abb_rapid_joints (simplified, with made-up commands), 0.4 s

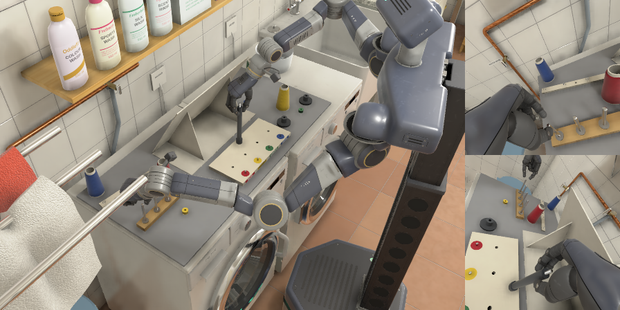R joints 35 104 -106 93 96 -37 13, 532 -56 184, 0 0 -100, 70 71 0, 10, tips 14 35 124, 23 60 125, 6 60 125, -10 42 56, -22 42 51. L joints 42 64 -38 43 58 -66 -18, 677 404 133, 4 -21 -98, -100 4 -5, 8, tips 15 -30 124, 15 -63 126, 6 -44 74, -10 -41 66, -21 -39 60. Torso joints 634. Base. Camera 68 1162 1229, 27 -66 -70, -93 -38 0
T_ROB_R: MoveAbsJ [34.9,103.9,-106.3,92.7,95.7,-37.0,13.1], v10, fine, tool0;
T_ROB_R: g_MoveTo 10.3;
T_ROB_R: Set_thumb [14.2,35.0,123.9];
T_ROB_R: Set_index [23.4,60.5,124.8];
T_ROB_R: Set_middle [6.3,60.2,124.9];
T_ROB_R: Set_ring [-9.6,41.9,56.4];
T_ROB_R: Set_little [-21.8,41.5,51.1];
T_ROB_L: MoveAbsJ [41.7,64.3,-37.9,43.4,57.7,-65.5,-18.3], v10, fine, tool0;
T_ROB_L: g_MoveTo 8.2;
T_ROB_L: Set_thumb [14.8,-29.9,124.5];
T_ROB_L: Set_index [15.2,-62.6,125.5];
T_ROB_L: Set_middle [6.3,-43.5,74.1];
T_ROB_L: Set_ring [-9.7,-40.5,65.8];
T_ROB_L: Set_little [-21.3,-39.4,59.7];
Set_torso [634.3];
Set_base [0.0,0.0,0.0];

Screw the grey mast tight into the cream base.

T_ROB_R: MoveAbsJ [28.3,106.5,-107.3,98.8,68.0,-51.9,69.4], v80, fine, tool0;
T_ROB_R: g_MoveTo 0.0;
T_ROB_R: Set_thumb [16.9,44.9,120.8];
T_ROB_R: Set_index [22.6,56.1,123.7];
T_ROB_R: Set_middle [6.0,54.7,122.5];
T_ROB_R: Set_ring [-10.6,42.8,55.5];
T_ROB_R: Set_little [-21.2,40.8,51.7];
T_ROB_L: MoveAbsJ [41.8,64.3,-37.9,43.4,57.8,-65.5,-18.4], v10, fine, tool0;
T_ROB_L: g_MoveTo 7.8;
T_ROB_L: Set_thumb [14.7,-29.8,124.5];
T_ROB_L: Set_index [15.0,-62.9,125.5];
T_ROB_L: Set_middle [6.2,-43.5,74.0];
T_ROB_L: Set_ring [-9.7,-40.6,65.9];
T_ROB_L: Set_little [-21.1,-39.4,59.8];
